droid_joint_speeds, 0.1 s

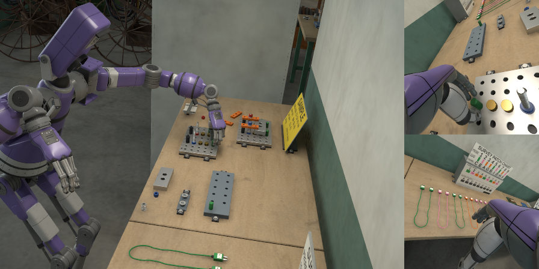R joints 143 93 -76 124 -98 101 -132, 375 -406 318, 0 0 -100, 92 -38 0, 96, tips 15 -12 123, 21 106 124, 4 106 125, -13 107 122. L joints 104 59 -86 54 123 -62 -67, 582 415 50, 0 0 -100, -64 77 0, 28, tips 15 -26 125, 24 -69 125, 7 -69 126, -10 -40 66. Torso joints 428. Base. Camera 963 -1136 954, -24 84 -48, 95 31 7

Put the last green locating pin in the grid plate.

[0.00, -0.01, 0.00, -0.01, 0.00, 0.00, 0.00, 0.00, 0.000, 0.000, 0.000, 0.000, 0.000, 0.000, 0.000, 0.000, 0.000, 0.000, 0.000, 0.000, 0.34, 0.03, -0.24, 0.26, -0.03, 0.03, 0.41, 0.70, 0.000, 0.000, 0.000, 0.000, 0.000, 0.000, 0.000, 0.000, 0.000, 0.000, 0.000, 0.000, 0.000, 0.000, 0.000, 0.00]
